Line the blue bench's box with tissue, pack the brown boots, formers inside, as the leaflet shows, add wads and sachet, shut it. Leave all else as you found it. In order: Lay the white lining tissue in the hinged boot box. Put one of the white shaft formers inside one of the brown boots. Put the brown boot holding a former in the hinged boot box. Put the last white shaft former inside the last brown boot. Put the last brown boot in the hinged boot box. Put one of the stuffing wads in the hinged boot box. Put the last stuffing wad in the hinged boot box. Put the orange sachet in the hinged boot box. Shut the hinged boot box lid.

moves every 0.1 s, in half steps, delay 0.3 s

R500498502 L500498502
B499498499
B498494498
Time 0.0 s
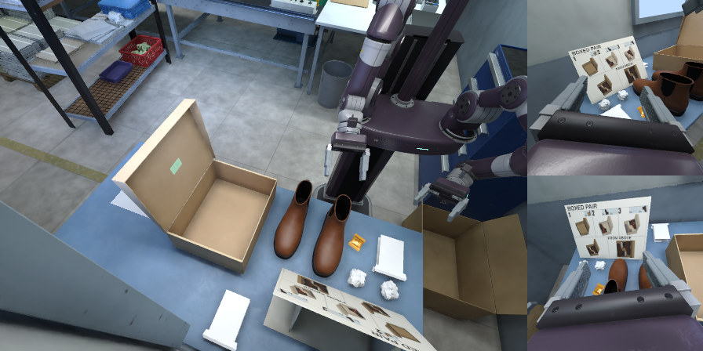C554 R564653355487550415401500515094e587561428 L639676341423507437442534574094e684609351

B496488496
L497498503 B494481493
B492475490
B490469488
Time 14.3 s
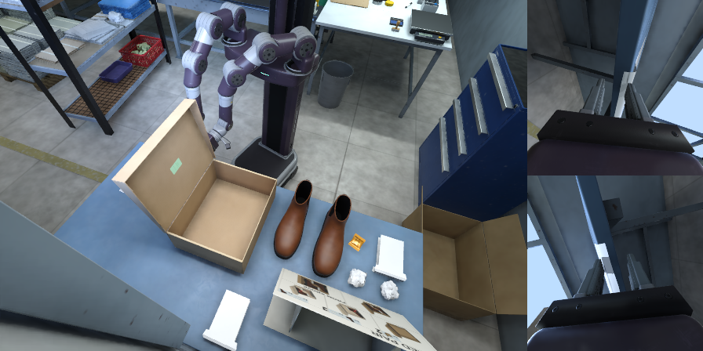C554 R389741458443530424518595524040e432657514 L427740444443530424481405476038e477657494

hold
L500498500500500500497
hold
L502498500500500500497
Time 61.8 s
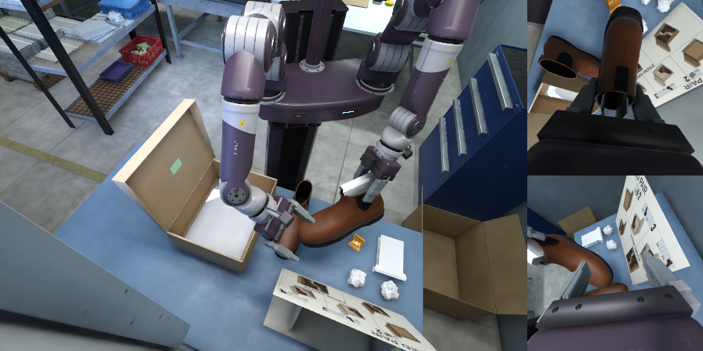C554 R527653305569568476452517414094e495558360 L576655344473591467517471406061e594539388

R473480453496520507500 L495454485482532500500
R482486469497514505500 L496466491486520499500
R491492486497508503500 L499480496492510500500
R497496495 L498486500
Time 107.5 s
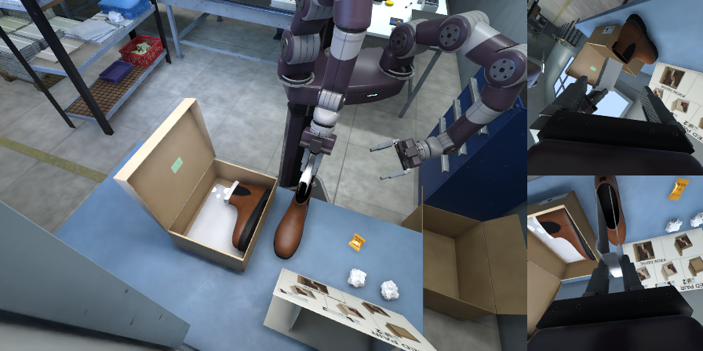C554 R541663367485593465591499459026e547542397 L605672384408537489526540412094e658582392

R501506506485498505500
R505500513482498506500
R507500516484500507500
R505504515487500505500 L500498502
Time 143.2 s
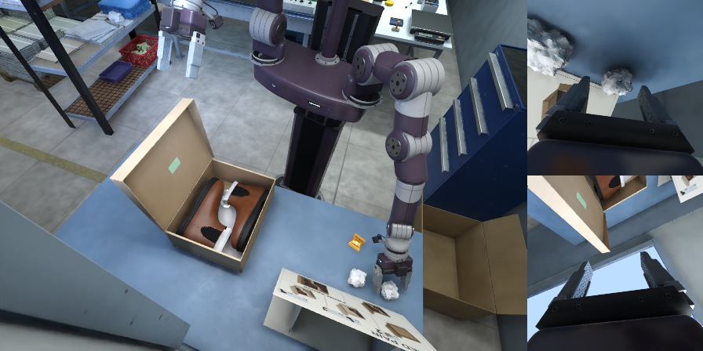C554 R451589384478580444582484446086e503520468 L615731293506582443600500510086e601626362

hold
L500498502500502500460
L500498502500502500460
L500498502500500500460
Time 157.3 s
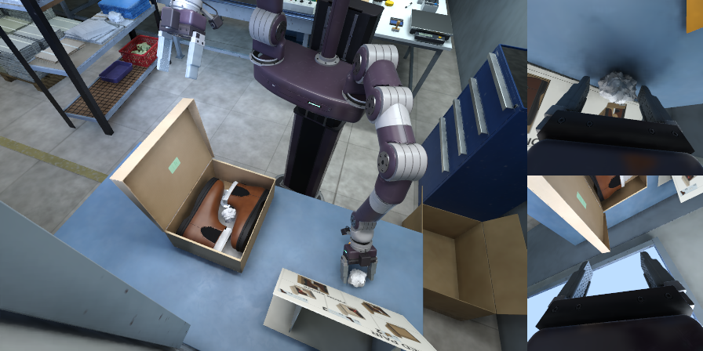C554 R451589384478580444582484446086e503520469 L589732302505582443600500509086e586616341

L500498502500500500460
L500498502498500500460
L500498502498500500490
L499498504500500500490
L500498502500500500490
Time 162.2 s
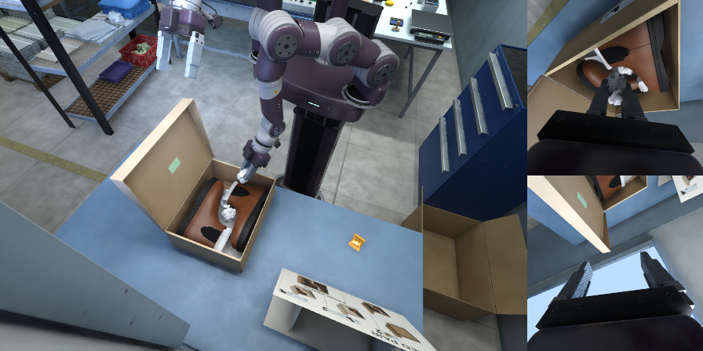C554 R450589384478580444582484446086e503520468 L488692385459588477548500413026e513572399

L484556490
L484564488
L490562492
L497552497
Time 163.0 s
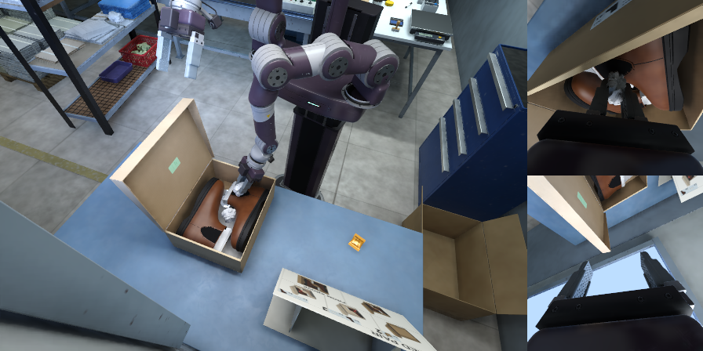C554 R450589384478580444582484446086e503520469 L484712382459588477548500413026e509592396

L502500500
hold
hold
hold
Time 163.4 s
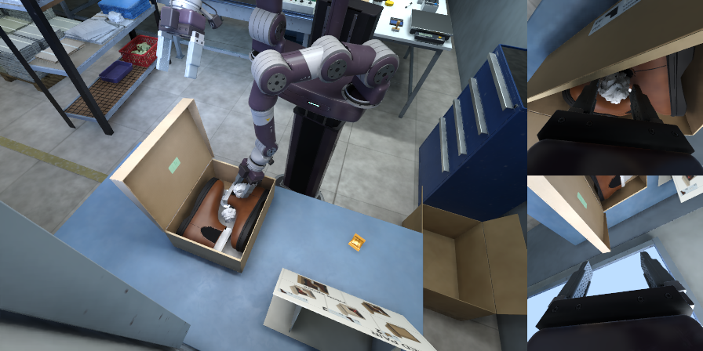C554 R450589385478580444582484446086e503520469 L484714382459588477549500413065e509594397

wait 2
L504492501
L504484501
L505468503
L509450504500500500513
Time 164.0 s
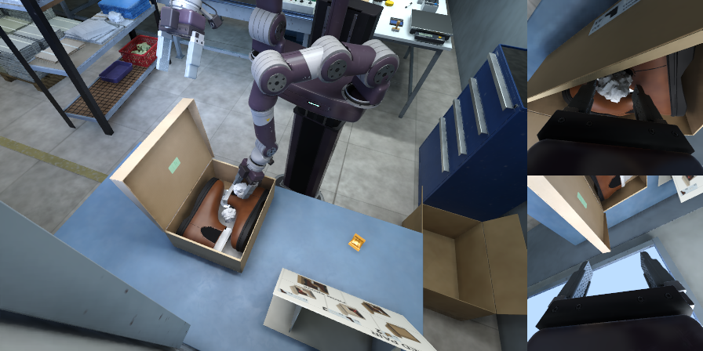C554 R450589384478580444582484446086e503520468 L484713382459588477548500413065e509594397

L514436503
L520430500502496498500
L542432485502484498500
L567442468503472497500
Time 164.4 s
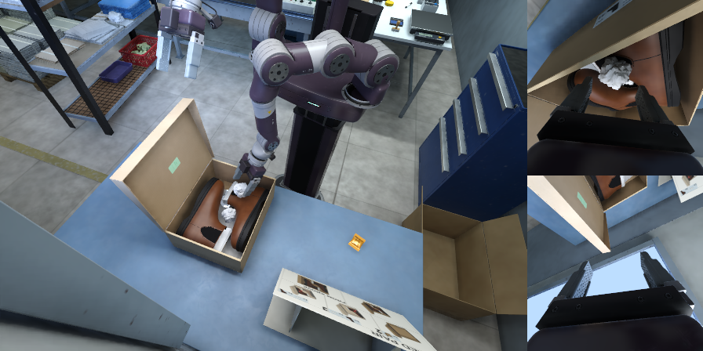C554 R450589384478580444582484446086e503520468 L485703383459588477548500413078e510584397

L591462450505458497500
L610484438505448495500
L619502434503446495500
L621514435502444492500
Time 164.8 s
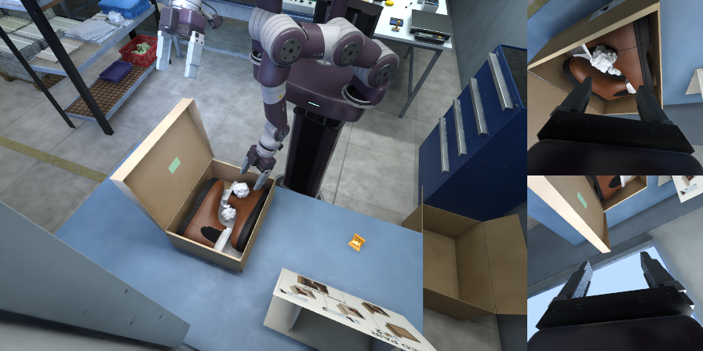C554 R450589385478580444582484446086e503520468 L498691377465589472565502424078e516571392

L622524439502442492500
L621532443502442492500
L620536447500442492500
L622540449499442494500
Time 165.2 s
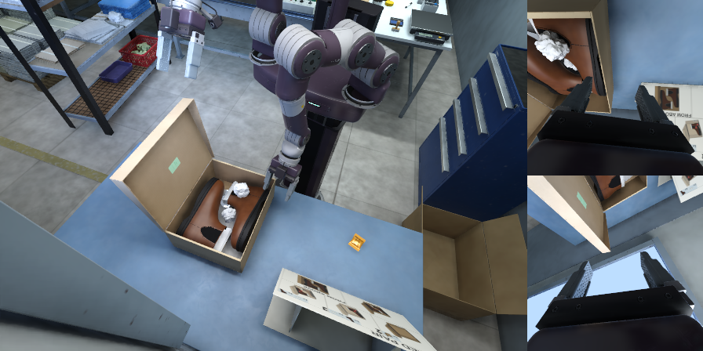C554 R450589384478580444582484446086e503520468 L524694362482592464590500456078e524573377

L623542453497440493500
Re500500500 L622540457497440493500e567550429
L622538459495440495500
L621540461493440496500
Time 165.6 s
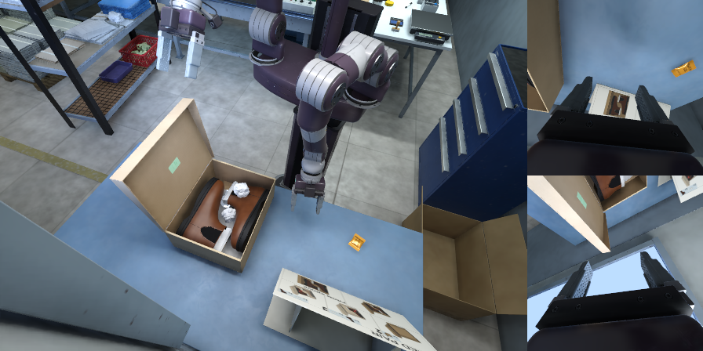C554 R450589384478580444582484446086e503520469 L549703351503592461600496498078e537583360

L621546463492440498500
L618550465490440498500
L607552468490444498500
L592550475490450500500
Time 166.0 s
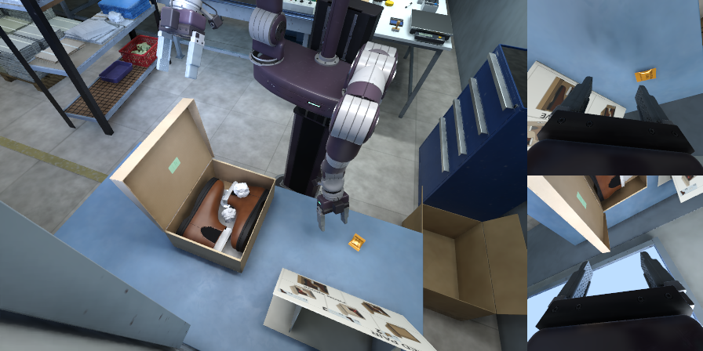C554 R451589384478580444582484446086e503520469 L575712341521591463591496541078e557594346

L563536485492466500500
L534520495496482499500
L512506501498492500500
L503500503
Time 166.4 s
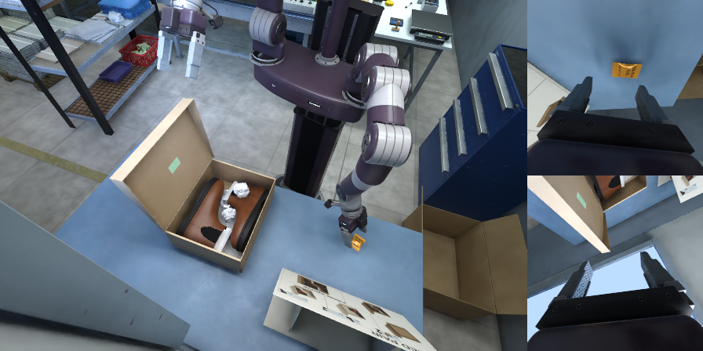C554 R451589384478580444582484446086e503520469 L595723335533589468571499570078e573604342

hold
hold
hold
hold
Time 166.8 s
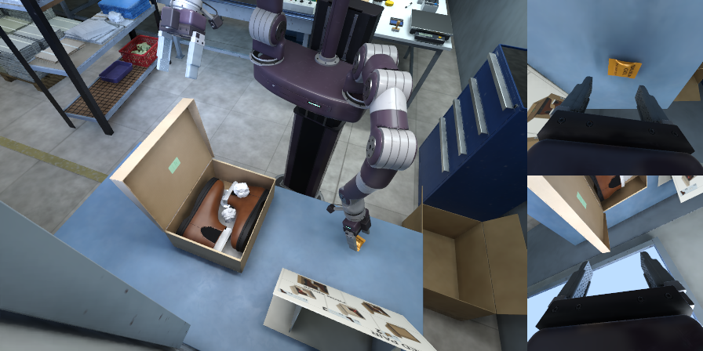C554 R451589384478580444582484446086e503520468 L597724335534588468569500573078e575605342

hold
L497498503
hold
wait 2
L502500502500498500500
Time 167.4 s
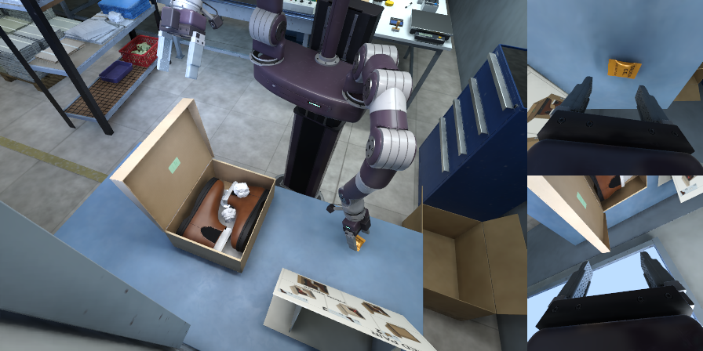C554 R451589384478580444582484446086e503520468 L596724335534588468569500573078e574605342

L503504507
L506510510500496500500
L510514512500494500500
L510522508
L509528504498498500500
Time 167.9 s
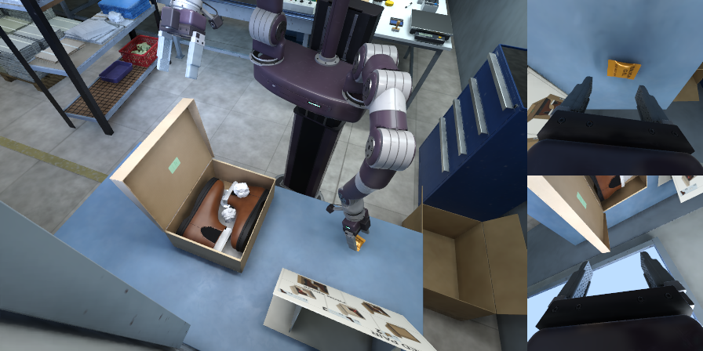C554 R451589384478580444582484446086e503520468 L596724335535588468568499573078e574606342

L506522499
L502512500500498502500
hold
L500500502500500500500
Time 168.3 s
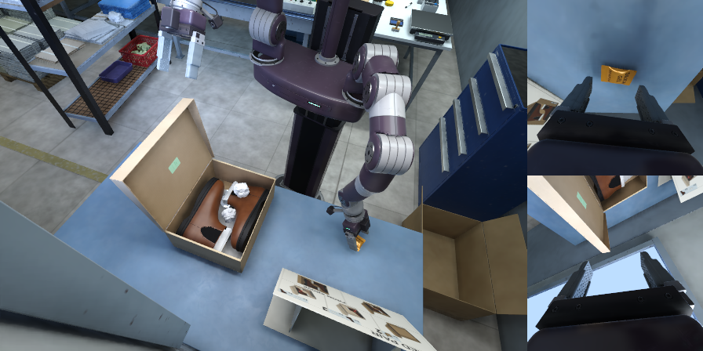C554 R451589384478580444582484446086e503520468 L599730337536588469566500575078e576612342

hold
hold
hold
L502502502
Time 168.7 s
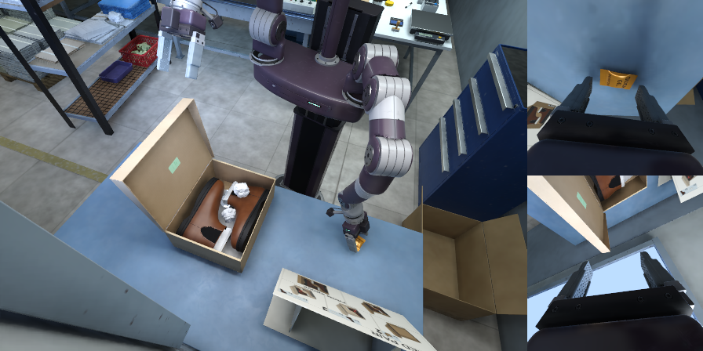C554 R451589384478580444582484446086e503520468 L599732336536588469565500576078e576613342

L502506502
L500506502
L500506500
L500506502
L500506502
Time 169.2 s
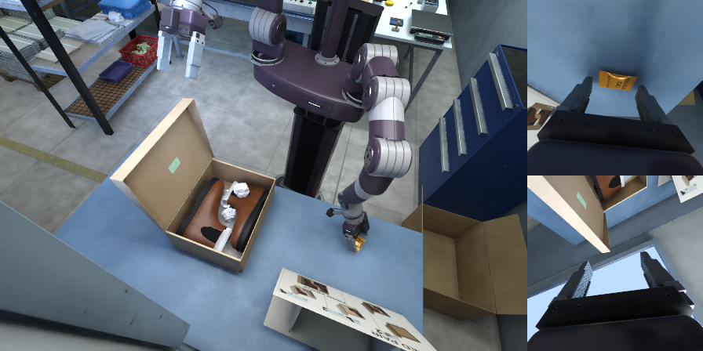C554 R451589384478580444582484446086e503520468 L599733336536588469565500576078e577614343

L500508502
L500508502
L500498502
hold
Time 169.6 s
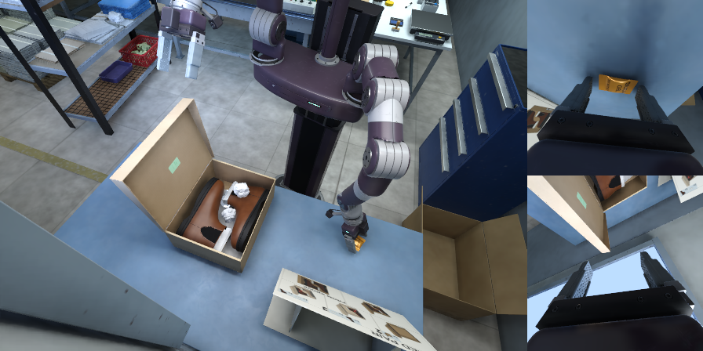C554 R451589384478580444582484446086e503520468 L599734336535588469565500576078e576615343

hold
hold
L502498502
hold
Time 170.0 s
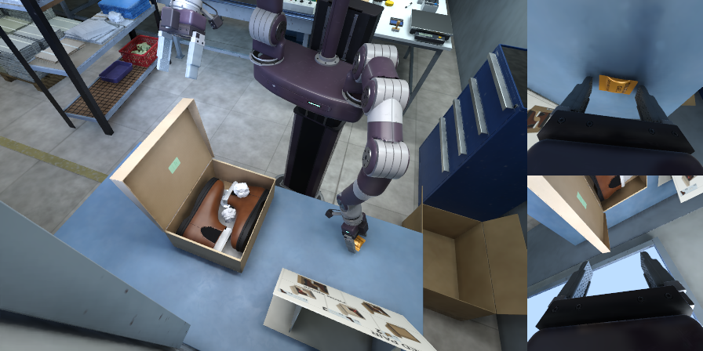C554 R451589384478580444582484446086e503520468 L598734336535588469565500576078e576616343

hold
hold
L500496500500502500472
hold
L502498502
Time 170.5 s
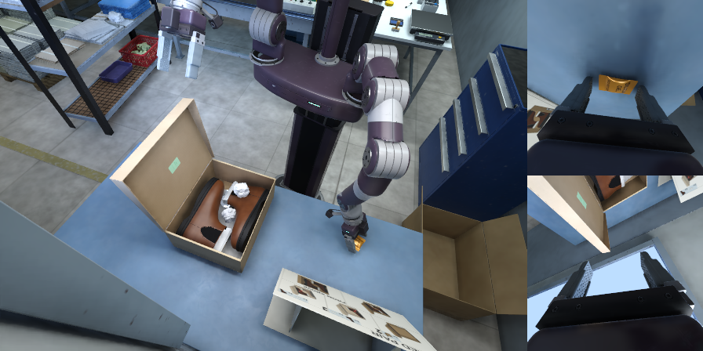C554 R451589384478580444582484446086e503520468 L599734336535588469565500576078e576616343

hold
hold
hold
L500492502
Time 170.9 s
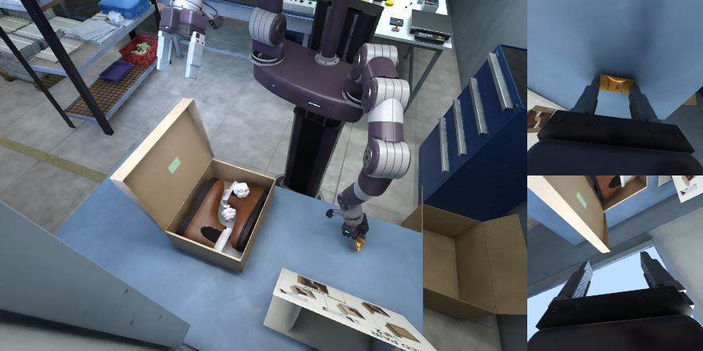C554 R451589384478580444582484446086e503520468 L599734336535588469566500575052e577615343

L500480502
L498458502
L490436500500502498500
L466426497501510494500
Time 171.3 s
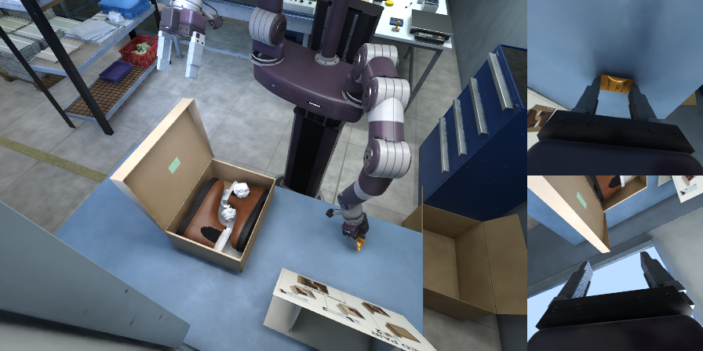C554 R451589384478580444582484446086e503520468 L599732336535588469566500575051e577613342

L441426491504518493500
L414434489504524491500
L398442490502530490500
L388450490502532492500
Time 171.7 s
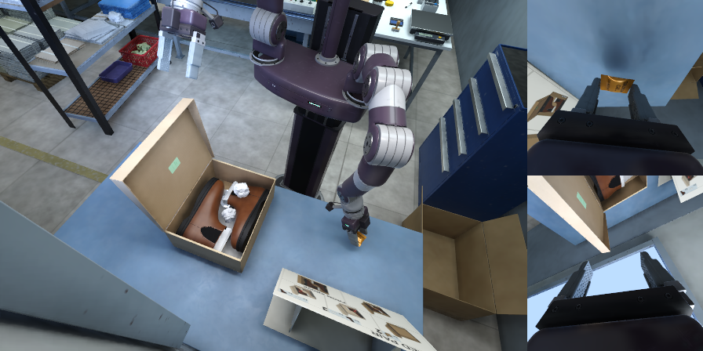C554 R451589384478580444582485446086e503520468 L594720336536588468570498571051e572603342

L383456491501530494500
L382462495499530496500
L382466496498532498500
L378466498498530500500
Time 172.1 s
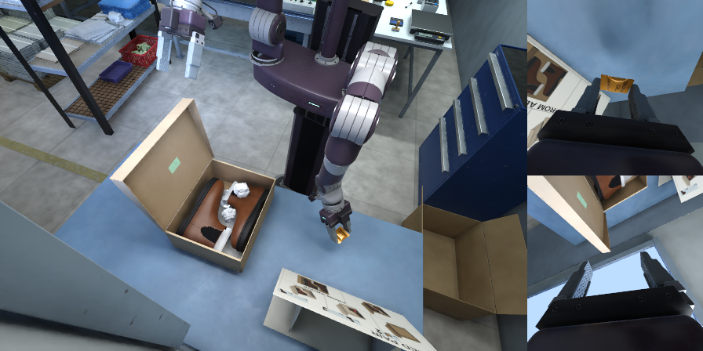C554 R450589384478580444582485446086e503520469 L568706333533586461585491552051e546588352

L379464500498530500500
L377462501498530500500
L378462504496528501500
L379462508495528503500
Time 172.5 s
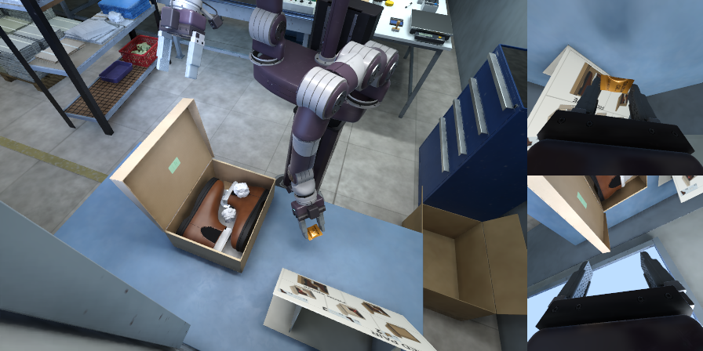C554 R451589384478580444582485446086e503520469 L545700332526585454593490535051e534583361

L380464513497530503500
L380470516497530503500
L379476518497528505500
L379484520497528505500
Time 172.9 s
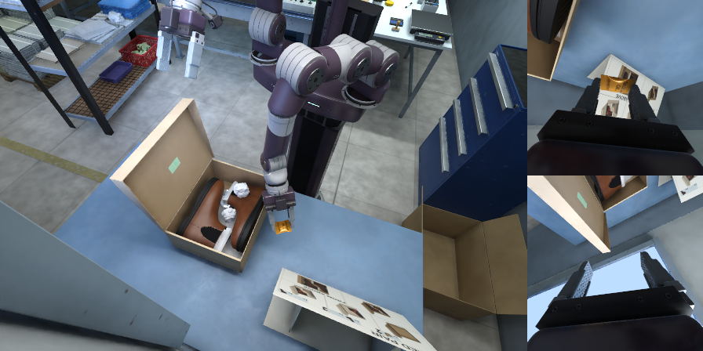C554 R450589384478580444582484446086e503520469 L515691334513584446599492511051e522576376

L378492522497530505500
L377502526498530508500
L379510527498530508500
L390516527498528508500
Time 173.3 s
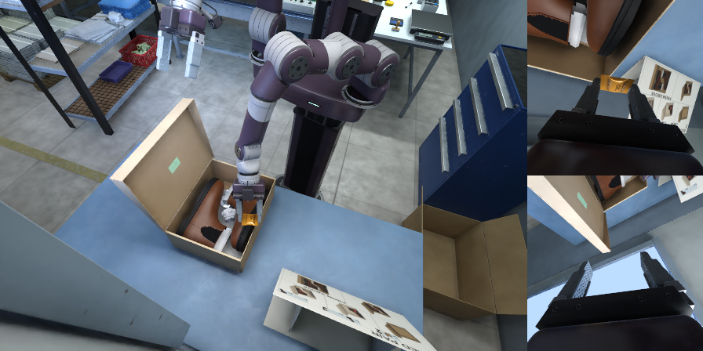C554 R450589384478580444582484446086e503520469 L488687339499582443599494489051e515578386

L402518526499526506500
L435512518499520506500
L467508509
L489502502499504504500
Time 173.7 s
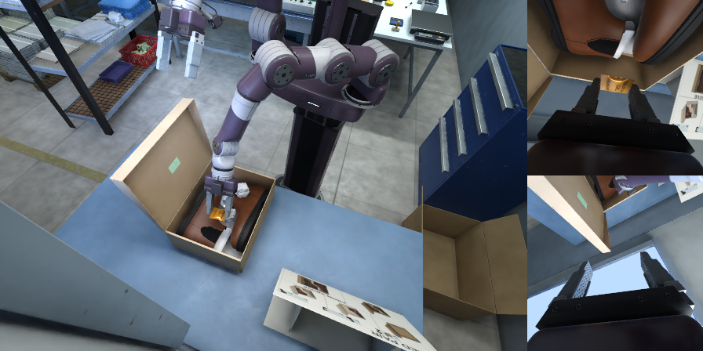C554 R450589385478580444582484446086e503520469 L463691345484581444595498469051e510588392

hold
hold
hold
hold
